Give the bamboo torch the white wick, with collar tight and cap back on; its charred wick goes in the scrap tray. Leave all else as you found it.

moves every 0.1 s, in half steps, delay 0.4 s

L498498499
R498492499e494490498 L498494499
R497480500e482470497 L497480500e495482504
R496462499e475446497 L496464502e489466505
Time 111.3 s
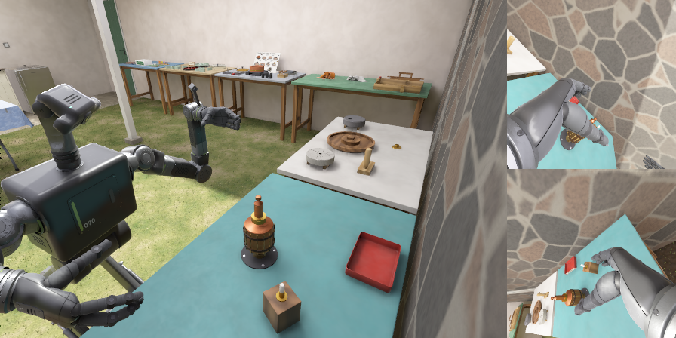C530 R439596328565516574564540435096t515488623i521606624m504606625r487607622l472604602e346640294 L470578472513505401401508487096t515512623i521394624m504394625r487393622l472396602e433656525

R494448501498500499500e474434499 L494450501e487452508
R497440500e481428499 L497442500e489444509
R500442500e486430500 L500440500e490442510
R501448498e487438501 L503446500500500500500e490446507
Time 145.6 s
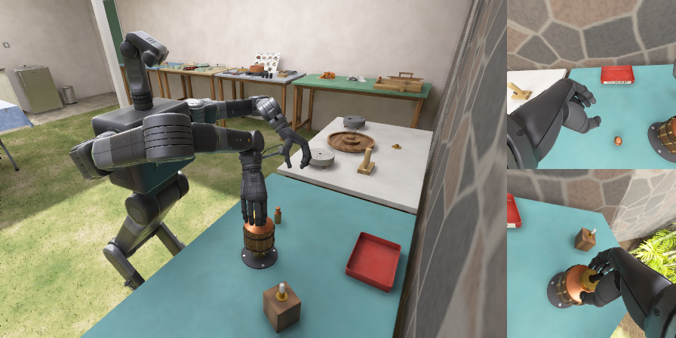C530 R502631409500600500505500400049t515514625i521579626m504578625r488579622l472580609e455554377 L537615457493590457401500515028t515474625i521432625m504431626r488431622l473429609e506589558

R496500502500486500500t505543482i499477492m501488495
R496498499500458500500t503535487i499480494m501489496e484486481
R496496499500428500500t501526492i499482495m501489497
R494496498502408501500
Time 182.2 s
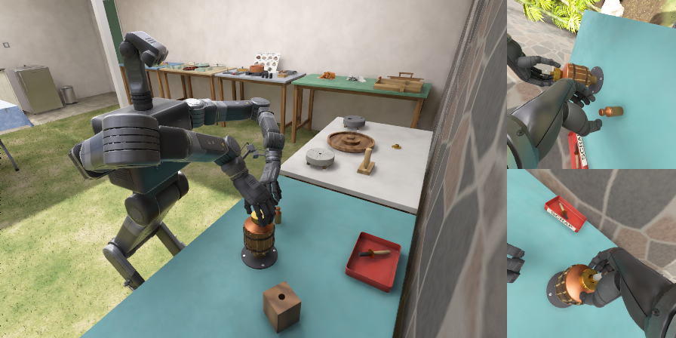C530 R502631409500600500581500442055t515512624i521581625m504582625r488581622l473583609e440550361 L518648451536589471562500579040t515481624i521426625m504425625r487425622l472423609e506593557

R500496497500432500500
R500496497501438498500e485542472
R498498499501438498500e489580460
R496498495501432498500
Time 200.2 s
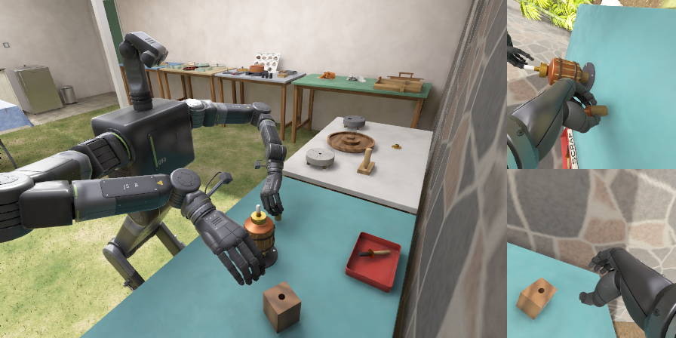C530 R495615346536590477560459431057t515511625i521583626m504583626r487583622l472585609e396564335 L519658449537588471561500579020t516471624i522436625m504435626r488441622l472439609e506599555

L469418433500502500500
L468418435
L468418435
L468418435e521454426
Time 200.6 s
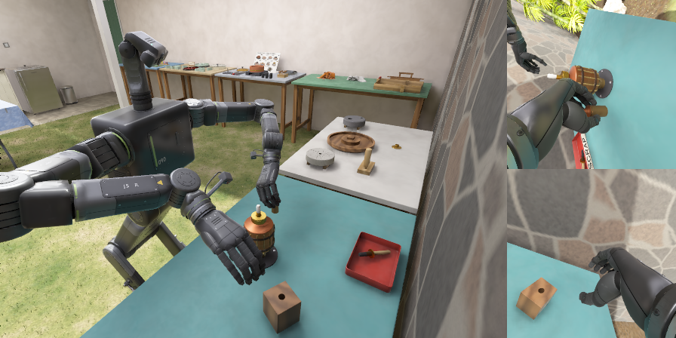C530 R495615346536590477560459431057t515511625i521583626m504583626r487583622l472585609e396564335 L515644441537589471562500579020t515471624i521436625m504435626r488441622l472439609e510593549

L468418435500500500500
L468418435
L469424441
L472432446
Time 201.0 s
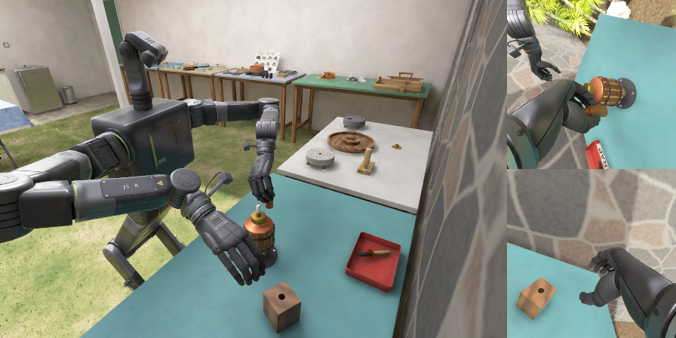C530 R495615346536590477560459431057t515511625i521583626m504583626r487583622l472585609e396564335 L509626426536589471562500578020t515471624i521437625m504435626r488441622l472439609e516587536

L478458462
L487490481
L495512497
hold
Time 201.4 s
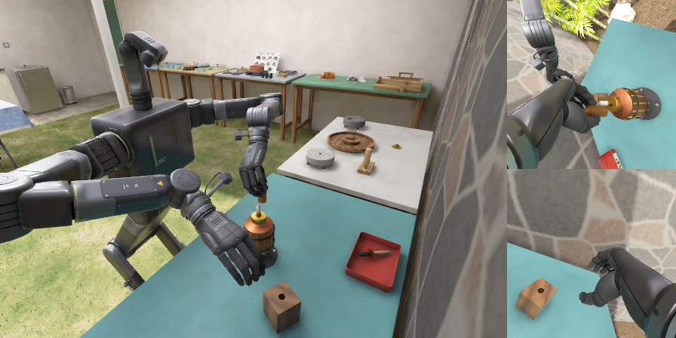C530 R495615346536590477560459431057t515511625i521583626m504583626r487583622l472585609e396564335 L503612414536589471562500578020t515471624i521437625m504435626r488441622l472439609e518578521

hold
hold
hold
hold
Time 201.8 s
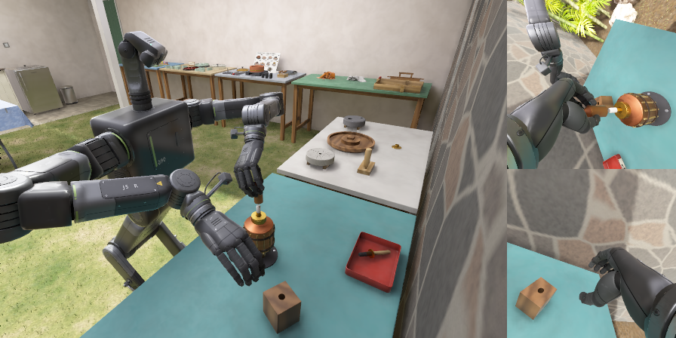C530 R495615346536590477560459431057t515511625i521583626m504583626r487583622l472585609e396564335 L500609409536589471562500578020t515471624i521437625m504435626r488441622l472439609e518576514

Lt500494499m501504498
L501498506
hold
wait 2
L498508503
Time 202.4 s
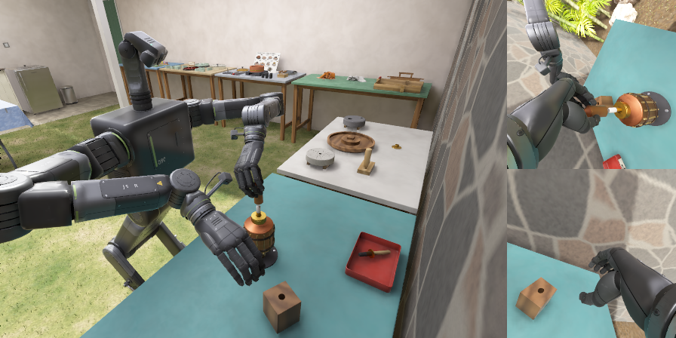C530 R495615346536590477560459431057t515511625i521583626m504583626r487583622l472585609e396564335 L500609409536589471562500578020t515471624i521437625m504435626r488441622l472439609e518576515

L498520503
L497532505e500510503
L498534503
L498538503
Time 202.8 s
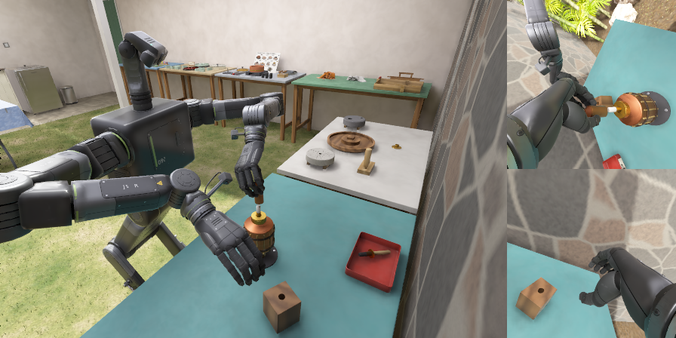C530 R495615346536590477560459431057t515511625i521583626m504583626r487583622l472585609e396564335 L500609409536589471562500578020t515472624i521437625m505436625r488441622l472439609e518576515

L498538503
L499532504
L499522502
L499512502
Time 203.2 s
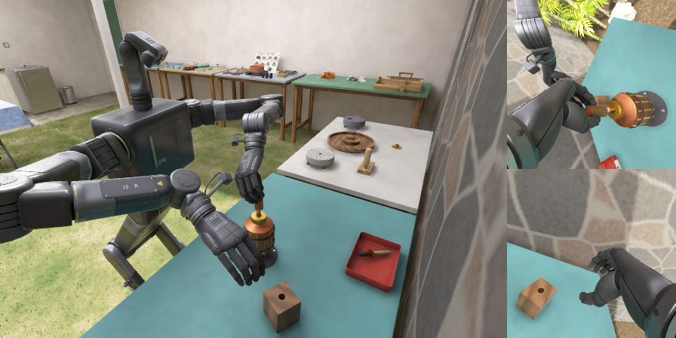C530 R495615346536590477560459431057t515511625i521583626m504583626r487583622l472585609e396564335 L500616409536589471562500578020t515472624i521437625m505436625r488441622l472439609e518578515

hold
Lt501492499i500502500m500503499
hold
hold
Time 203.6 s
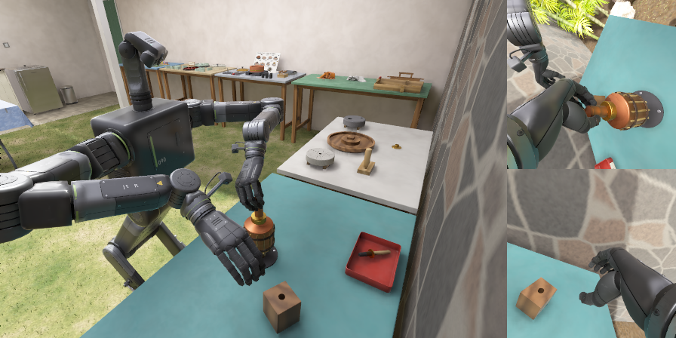C530 R495615346536590477560459431057t515511625i521583626m504583626r487583622l472585609e396564335 L500622409536589471562500578020t515472624i521437625m505436625r488441622l472439609e519582516

Lt501496499i500501499m500502499
Lt500501500i500500499m500501500
Li500499500m500499500r500499500l500499500
Lt500502500i500498500m500498500r500498500l500498500
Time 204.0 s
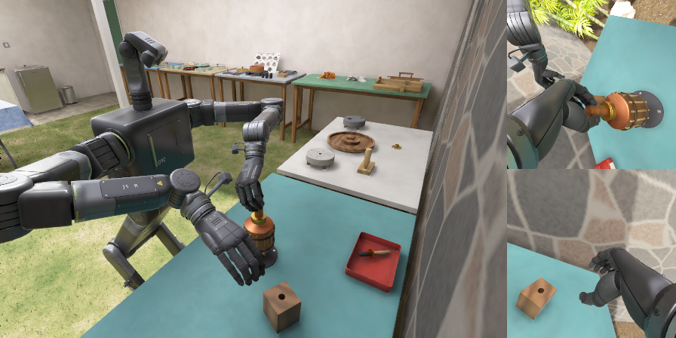C530 R495615346536590477560459431057t515511625i521583626m504583626r487583622l472585609e396564335 L500622409536589471562500578020t514471625i521437625m504435625r488441622l472439609e519582516

Lt500502500i500497501m500498500r500497500l500497500
Lt500503500i500497500m500497500r500496500l500496500
Lt501508500i500491500m500492500r500488500l500488500
Lt501508500i500490500m500491500r500488500l500485500
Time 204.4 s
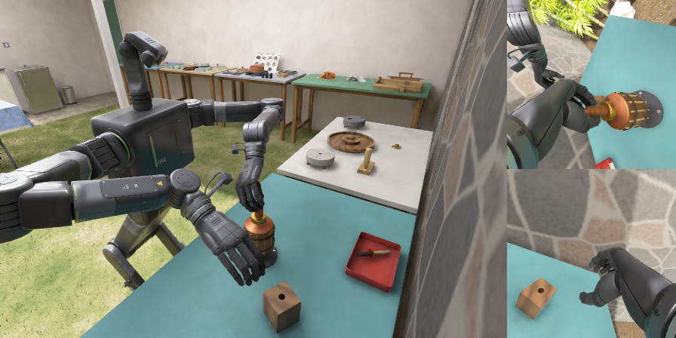C530 R495615346536590477560459431057t515511625i521583626m504583626r487583622l472585609e396564335 L500622409536589471562500578023t514473625i521436625m504434625r488441622l472439609e519582516

Lr500489500
Lr500493500
hold
hold
